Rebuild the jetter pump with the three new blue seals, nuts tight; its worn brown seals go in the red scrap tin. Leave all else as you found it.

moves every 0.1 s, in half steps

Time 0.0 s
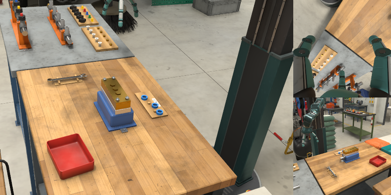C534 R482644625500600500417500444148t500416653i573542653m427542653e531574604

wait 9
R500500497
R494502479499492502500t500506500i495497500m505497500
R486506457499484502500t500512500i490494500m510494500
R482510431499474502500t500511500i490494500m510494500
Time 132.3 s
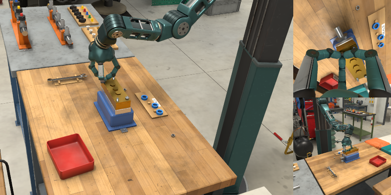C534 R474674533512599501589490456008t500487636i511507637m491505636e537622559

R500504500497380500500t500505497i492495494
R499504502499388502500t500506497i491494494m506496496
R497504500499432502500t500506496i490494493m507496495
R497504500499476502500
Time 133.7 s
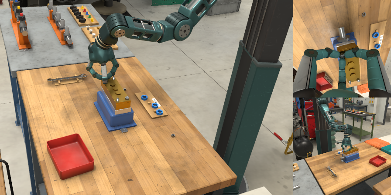C534 R474675534512599501590489458014t500484636i514508637m488507636e539624560

R498500499500618500500
R500500500502618501500
R500498500502618501500
R500498500500618500500
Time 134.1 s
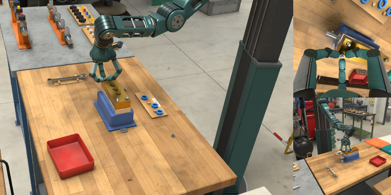C534 R474675533508599491523490403016t500484636i515508636m487508636e530613555

R499500502500610500500m499500500
R499500502500568500500
R499498502500524500500
hold
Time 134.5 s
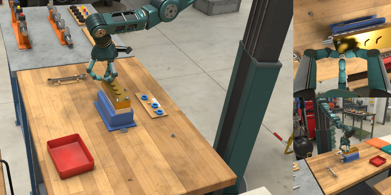C534 R474674534502599489471490405016t500484636i515508636m486508636e524605555

hold
Rt500503500i498499500m502499500
R500502500500494500500t500505500i496498500m504498500
R500502500500468500500t500505500i496498500
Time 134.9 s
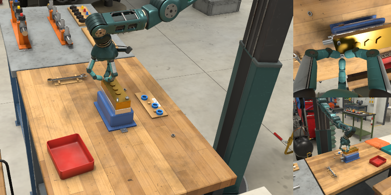C534 R474674534503599489473490404012t500486636i513508636m488507636e524605555

R500500500500440500500t500499500i496497500m504498500
R500500497500412500500t500500499i499500500m501500500
R500502497500392500500t500506496i493496494m507496495
R501502498500384500500t500505498i496498496m503498497
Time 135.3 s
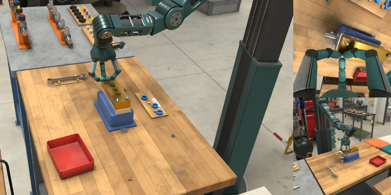C534 R474674533509599492533489406009t500486636i511506637m490506636e531614556

R500502500499382502500
R500502500499382502500t500505497i495497496m504497497
R501502498500382503500i494496496m505497497
R501502498500382500500t500505497i493496495m505497496
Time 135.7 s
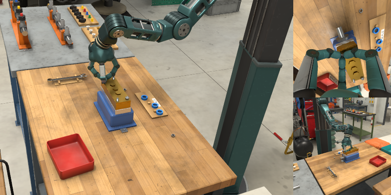C534 R474674534512599502594490467009t500487636i512507636m490506636e539625561

R500502500500388500500i493495495m506496496
R498502499499430502500t500506496i492495494m507496495
R497502500499476502500
Rt500507496i491494493m508495494
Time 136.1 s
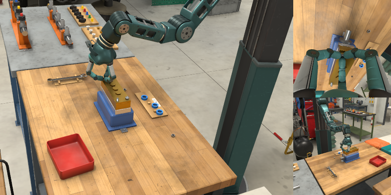C534 R474674534508599508598490519008t500488636i511507636m490506636e542629565

Ri490494492m509495493
Rt500505497i492495494m507496495
R500502500t500501499i497498498m502498498
R500502500500506500500t500499500i501500500m499500500
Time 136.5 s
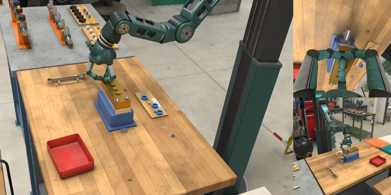C534 R474674534508599507598490519008t500488636i511507636m490506636e542629565

R500502500500528500500t500498500i501501500m499501500
R500502500500554500500t500497500i502501500m498501500
R500502500500582500500t500497500i503501500m498501500
R500500500500606500500m498501500
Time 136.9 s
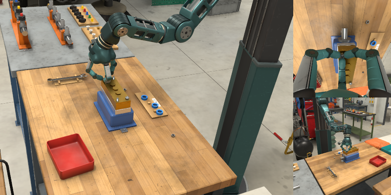C534 R474674534510599503598490481013t500485636i513508636m488507636e541627562

R500500500499616502500
R498500499500618503500
R500502500502618501500
R500500500502618501500
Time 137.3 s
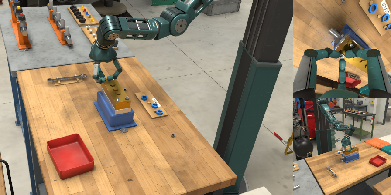C534 R474675533508599494547491412015t500484636i514508636m487508636e534617556

R499498502502618501500
R499498502502610501500
R499498502502568501500
R499498502501524498500m499500500
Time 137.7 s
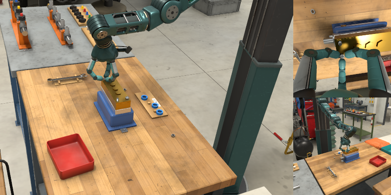C534 R474674534502600492476492403015t500484636i514508636m487508636e525606554

R500500500
hold
Rt500499501
Rm500500501
Rt500505500i496498500m504498500
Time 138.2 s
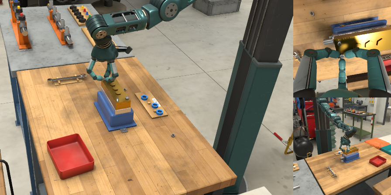C534 R474674534503600492474493404016t500484637i514508636m486508636e524604554

R500498500499498502500t500505500m504498500
R500498500499482502500t500505500i496498500m504498500
R498500499500456500500t500499499i496498500m504498500
R500500497500426500500t500504497i496498497m504497497
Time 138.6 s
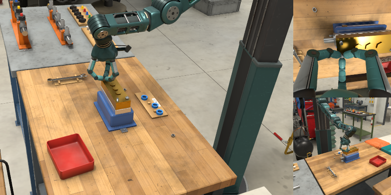C534 R474674534504600492490492401009t500487637i511507637m489506637e526607554

R500502497500400500500
R501502498500386500500
R501502498500382500500i495497496
R501502498502380501500t500505497i494496495m504497496
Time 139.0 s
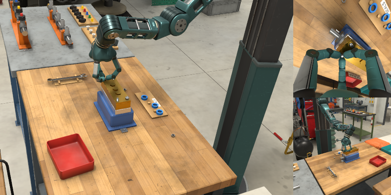C534 R474674534509600496565491424008t500487637i512507637m490506636e536620557

R501502498500380503500i493496495m505497496
R500502500499382502500
R500502500500382500500t500506497i492495494m506496495
R498502499500408500500t500506496i491495493m507496494
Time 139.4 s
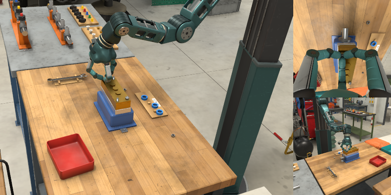C534 R474674534508600505600492503008t500488636i511507636m490506636e543629564

R497502500499456502500
Rt500506496i490494492m509495494
Rt500507496i489493491m509495493
Rt500507495m510494492
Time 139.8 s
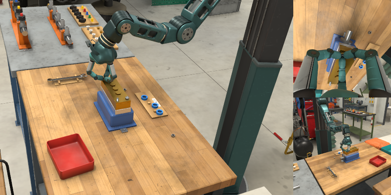C534 R474674534506600506597493523008t500488636i511507636m490506636e544630566

Rt500504498i494496496m505497497
Rt500499500i499500500m501500500
R498502499501518498500i501500500m499500500
R498502499501548498500t500498500i502501500m498501500
R500504500501576498500t500497500i503502500m498501500
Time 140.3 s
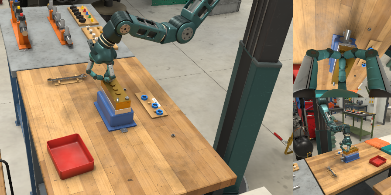C534 R474674534507600505599492507010t500487636i512507636m489506636e543629564

R500502500500600500500m498501500
R500500500500614500500m498501500
R500498500500618500500t500499500
R500500500500618500500
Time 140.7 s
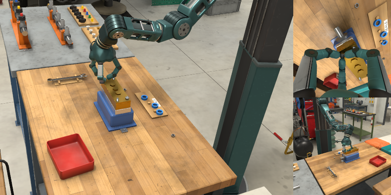C534 R474674534509600497573492432014t500485636i514508636m487508636e537622558

R500500500500618500500
R497500500500620500500
R497500500500618500500
R500498503503590500500
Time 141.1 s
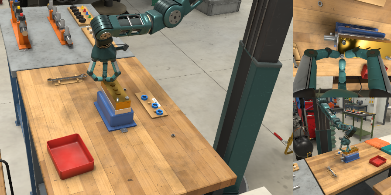C534 R474674533503600491493491401015t500484636i514508636m487508636e527608554

R500498503503544500500
R500498500500512500500
hold
hold
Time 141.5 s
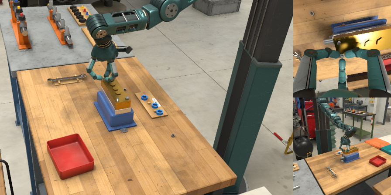C534 R474674534502600492473492404015t500484636i514508636m487508636e524604554

R500502500500498500500t500505500i496498500m504498500
R500502500500492500500
R500500500500468500500t500505500i496498500m504498500
R498500499500440500500t500498500i496497500m500500501
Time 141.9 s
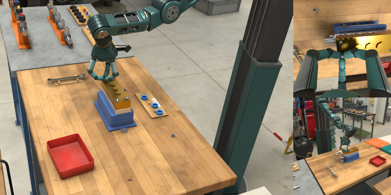C534 R474674534504600492490492401009t500487637i511507637m489506637e526606554

R500502497500412500500t500503498i495497497m504497497
R500502497500392500500
R498502499500384500500i497498497
R498502499500382500500t500505497i496498496
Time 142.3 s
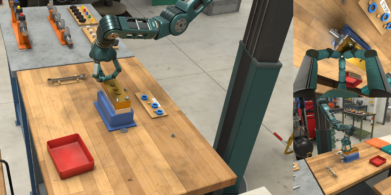C534 R474674534509600497564492423008t500487637i511506637m490506636e534618557

R498502499499380502500i495497496m505497497
R500504500499380502500i494496495m505497496
R500502500499380502500t500505497m506496496
R498502499499388502500t500506496i493495494m507496495
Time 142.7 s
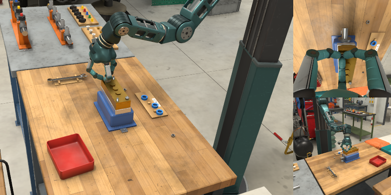C534 R474674534508600505600492502008t500487636i511506636m490506636e542628563

R498502499499430502500
R498502499499476502500i491495493m508495494
Rt500507496i491494493m509495494
hold
Rt500506496i492495494m507495495
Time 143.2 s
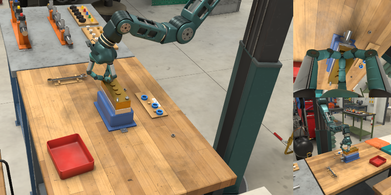C534 R474674534506600506597493522008t500488636i511506636m490506636e544630566

Rt500502499i497498498m503498498
R498502499500506500500t500499500i501500500m499500500
R498502499500526500500t500498500i501501500m499501500
R500504500500552500500t500497500i502501500m498501500
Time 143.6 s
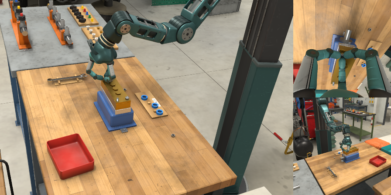C534 R474674534507600505599493509010t500487636i512507636m489506636e543630565

R500502500500582500500t500497500i503501500m497501500
R500500500500606500500
R498500499500616503500
R498500499500618503500
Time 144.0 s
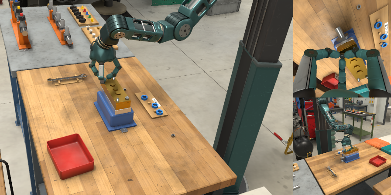C534 R474674534507600498576493436014t500484636i513508636m487508636e539624560

R500500500500618503500
R498500499502618501500
R498500499502618501500m499500500
R499498502503610503500
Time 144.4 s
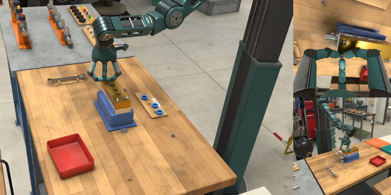C534 R474674533502600494498494400015t500484636i514508636m486508636e529611554

R500498503503570500500
hold
hold
hold
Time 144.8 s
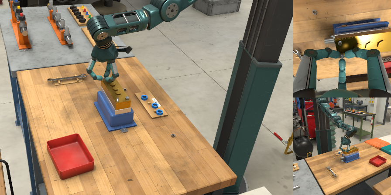C534 R474674534502600495478495403015t500484636i514508636m486508636e525604553

Rt500502500i498499500m502499500
R500500500500494500500t500505500i496498500m504498500
R500500500500468500500
R500500500500440500500t500499500i496498500m504498500
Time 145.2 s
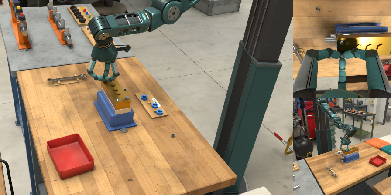C534 R474674534503600495494495400009t500487637i511507636m489506636e526606553

R500502497499412502500i501500500m501499500
R500502497499392502500t500504498i496498497m504498497
R500502500500382500500t500505498
R500502500502380501500
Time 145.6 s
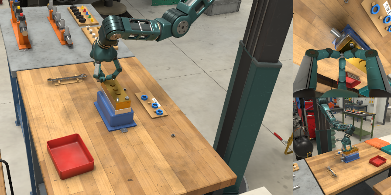C534 R474674533506600498568494427009t500486637i512507637m490506636e536620557

R500504500502380501500t500505497i495497496
R500504500500380500500i494496496m504497497
R500504500499382502500t500506497i493496495m505497496
R500504500499390502500
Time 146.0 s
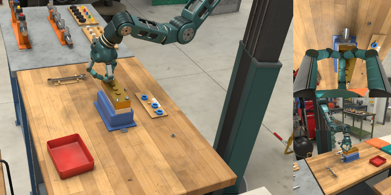C534 R474674534505600503600495506009t500486637i512507636m490506636e544630564

R497502500499430502500t500507496i492495494m507496495
Ri491494493
Rt500507495i491494493m508495494
R498504499500500500500t500508495i490493492m509494493
Rt500506496i492495494m507496495
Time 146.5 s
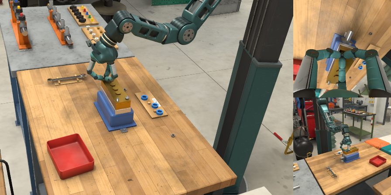C534 R474674534503600504596496527009t500487637i512507636m489506636e545631567

Rt500502498i497498498m503498498
R498504499498508499500t500499500i501500500m499500500
R498504499498532499500t500498500i501501500m499501500
R498504499500560500500t500497500i502501500m498501500
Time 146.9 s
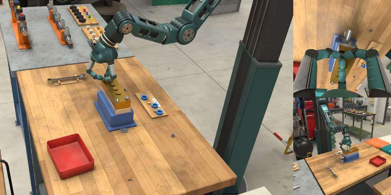C534 R474674534504600503599495511012t500485636i512507636m489507636e545631566

R498502499501588498500i502501500m498501500
R500500500500608500500i502501500
R500498500500616500500m498501500
R500500500500618500500
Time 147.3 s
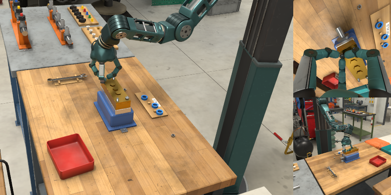C534 R474674534506600498576495436015t500484636i514508636m487508636e540625560

R500502497500618500500
R498500499500618500500i500500501
R497498500500618500500
R499498502503610500500
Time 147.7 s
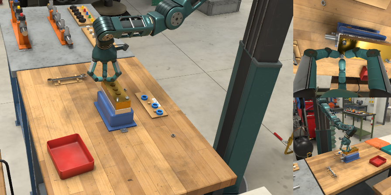C534 R474674533502600495499495400016t500484636i514508637m486508636e530611554

R500498503503570500500
hold
hold
hold
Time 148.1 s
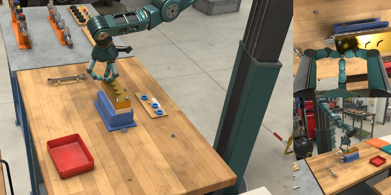C534 R474674534501600495478496403016t500483636i514508637m486508636e525604553

Rt500503500i497498499m502499500
R500500500500494500500t500505500i495497499m504498500
R497500500500468500500i496497500
R498500499498440499500t500499500i496498500m504498500
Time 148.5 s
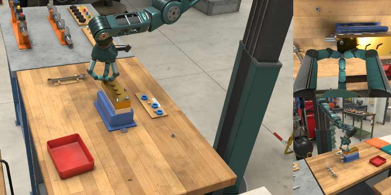C534 R474674534502600495494496400010t500486637i512507637m489506636e526606553

R498502499497412500500i501500500m504498500
R500504500499392502500m502499500
R500504500502382501500t500505498i495497497m503498497
R502502501502380501500t500505498
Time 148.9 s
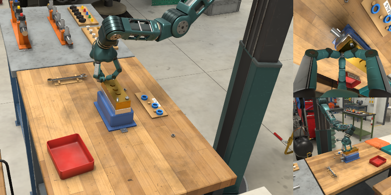C534 R474674533506600498568495427009t500486636i512507637m491505636e536620557

R500502503500380500500i493496496m503498497
R500504503500380500500i492496495m504498497
R500504503499382502500t500505497i492495494m505497496
R499504502499390502500i491495493m506497495
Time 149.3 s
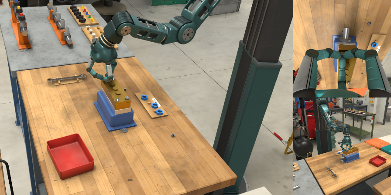C534 R474674534505600503600495506008t500487636i511507637m490505636e544630564

R497502500499430502500
R497502500499474502500t500506496i490494492m508496494
hold
Rt500506496i489494492m509495493
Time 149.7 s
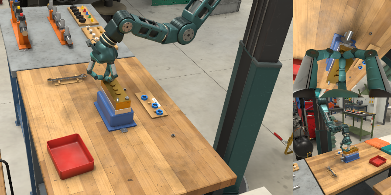C534 R474674534504600504596495526008t500487636i511506637m490506636e545631567

Rt500505497i491496494m507496495
Rt500502499i497498498m503499498
R497504500500506500500t500499500i501500500m499500500
R497504500500532500500t500498500i501501500m499501500
R497504500500560500500t500497500i502501500m498501500
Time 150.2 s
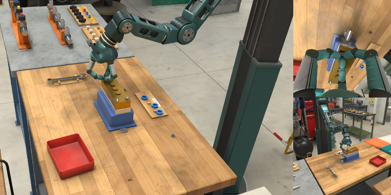C534 R474674534504600503599495517009t500487635i511507636m489506636e545631566

R498502499500588500500i503501500m498501500
R500502500500608500500
R498500499500616500500
R498498499500618500500m499501500
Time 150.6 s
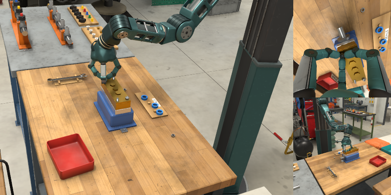C534 R474674534505600499583495444014t500484635i513508636m487507636e540625560

R501500498500618500500i501501501
R498500499500618500500
R498500499500618500500t500500501
R499498502501610498500
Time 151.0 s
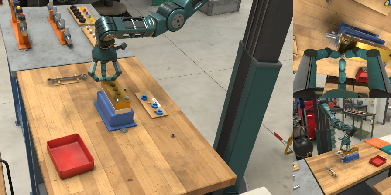C534 R474674533503600495509495401015t500484636i514508637m487508636e530611554

R500498503501568498500t500500501
R500498503500524500500
R502502501500504500500m499500500
hold
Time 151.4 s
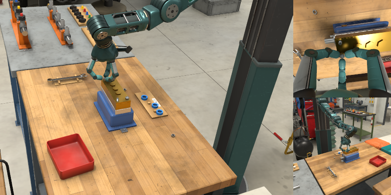C534 R474674534502600495478495403015t500484637i514508637m486508636e525604553

hold
R498500499500498500500t500503500i497498500m502499501
R498500499500492500500t500505500i495497500m504498501
R500500500500468500500t500505500m504498500
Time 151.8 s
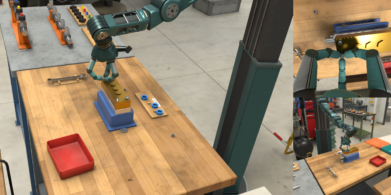C534 R474674534502600495480496402011t500486637i512507637m488507637e525604553

R501500498500440500500t500499500m505497500
R500500497499412502500i500500499m503499499
R500502497500392500500t500505497i494497496m505497496
R500504500500384500500m503498497
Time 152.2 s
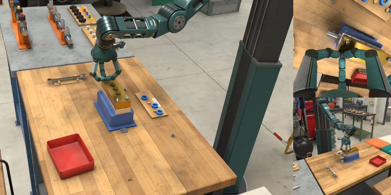C534 R474674533505600496540495409009t500486637i511507637m490505637e534617555

R502502501500382500500
R502502501500380500500t500505497i493496495m504498497
R500504500500380500500t500505496m505497496
R500504500499380502500t500506496i492495494
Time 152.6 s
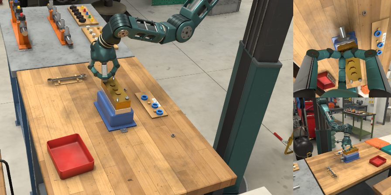C534 R474673534506600502596494474008t500487637i511506637m490506636e542628562

R500504500499388502500i492495494m506496495
R498504499499432502500t500506496i491494493m507496495
R498504499499476502500
Rt500507496i490493492m508495494
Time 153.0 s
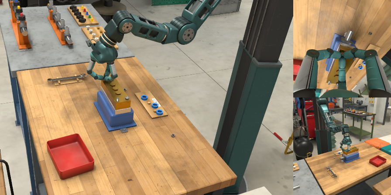C534 R474673534503600504596496527008t500488636i511506637m490506636e545631567

Rt500508495i489493491m509494493
Rt500506497i491494494m507496495
R498504499498502499500t500502499i497498498m503498498
R498504499498508499500t500499500i501500500m499500500
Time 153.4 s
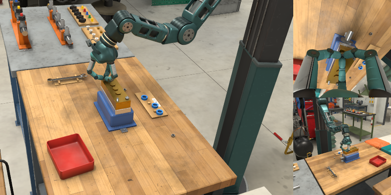C534 R474673534503600504596496527008t500488637i511506637m490506636e545631567

R498504499498532499500t500498500i501501500m499501500
R500504500501562498500t500497500i502501500m498501500
R500504500501590498500t500497500i503502500m497502500
R498502499500610500500t500497500
